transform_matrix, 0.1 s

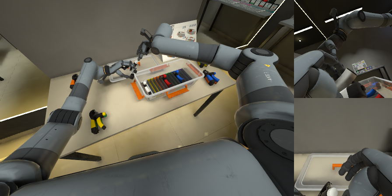R 707 -87 267, 0 55 -83, 99 -14 -9, 44, tips 17 16 123, 26 77 125, 6 77 125, -13 40 67. L 639 -18 199, -15 -82 -55, -24 57 -79, 53, tips 16 -12 124, 27 -84 125, 6 -79 124, -13 -42 57. Base. Camera 120 -15 653, 55 -11 -83, -20 -98 0
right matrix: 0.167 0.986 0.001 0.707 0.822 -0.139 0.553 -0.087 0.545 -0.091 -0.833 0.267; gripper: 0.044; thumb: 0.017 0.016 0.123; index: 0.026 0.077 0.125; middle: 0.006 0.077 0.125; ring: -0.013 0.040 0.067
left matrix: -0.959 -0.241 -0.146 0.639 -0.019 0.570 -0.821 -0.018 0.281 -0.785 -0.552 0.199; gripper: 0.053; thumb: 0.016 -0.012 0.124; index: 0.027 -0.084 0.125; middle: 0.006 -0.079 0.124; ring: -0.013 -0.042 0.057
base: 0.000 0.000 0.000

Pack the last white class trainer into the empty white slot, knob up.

right matrix: 0.167 0.986 0.001 0.706 0.822 -0.140 0.552 -0.087 0.545 -0.091 -0.834 0.267; thumb: 0.017 0.016 0.124
left matrix: -0.960 -0.240 -0.144 0.638 -0.019 0.570 -0.821 -0.017 0.279 -0.786 -0.552 0.200; gripper: 0.039; thumb: 0.019 -0.044 0.117; index: 0.026 -0.067 0.123; middle: 0.006 -0.062 0.119; ring: -0.013 -0.043 0.057
